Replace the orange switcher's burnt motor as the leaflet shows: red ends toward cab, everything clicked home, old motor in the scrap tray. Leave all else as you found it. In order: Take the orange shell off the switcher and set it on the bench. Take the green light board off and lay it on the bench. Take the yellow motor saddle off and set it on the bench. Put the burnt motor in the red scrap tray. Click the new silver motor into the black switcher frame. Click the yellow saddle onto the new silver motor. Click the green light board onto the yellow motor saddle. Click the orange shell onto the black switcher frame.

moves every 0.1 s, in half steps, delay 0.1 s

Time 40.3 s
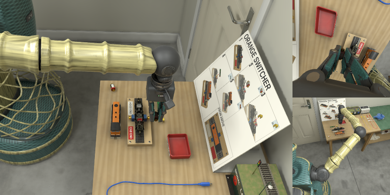C548 R525695409499600501400499495015e409622398

R578514445
R559530459
R537542474
R518536486
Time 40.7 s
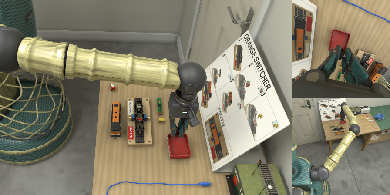C548 R540700398499600500400499495015e422630404

R505524497
R500510502
hold
hold
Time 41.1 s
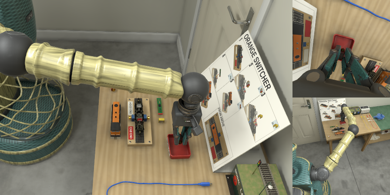C548 R542705397500600500400500495015e422631404

R500510498
R499522496
R500530498
R500530500
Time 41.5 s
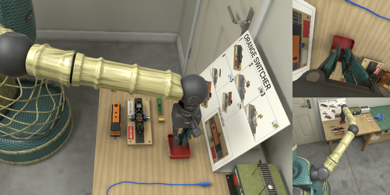C548 R542708397500600500400500495015e423633404

R500524500
R500516502
R500508502
hold
